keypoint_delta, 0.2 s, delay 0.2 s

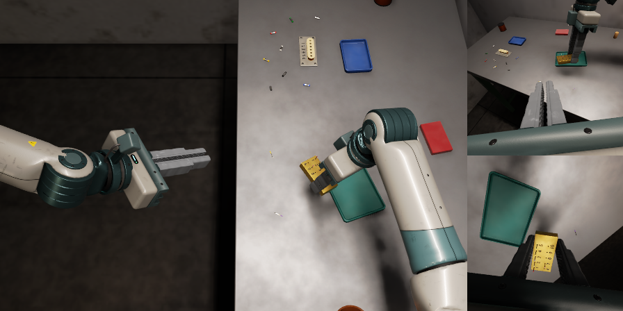R 177 961 429, -25 96 8, -83 -17 -54, 40. L -74 814 411, 69 59 41, 51 1 -86, 6. Camera 1050, -1 89 46, 100 2 0

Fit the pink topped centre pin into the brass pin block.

R544527495542496498548515528 L500500500501500496497500504
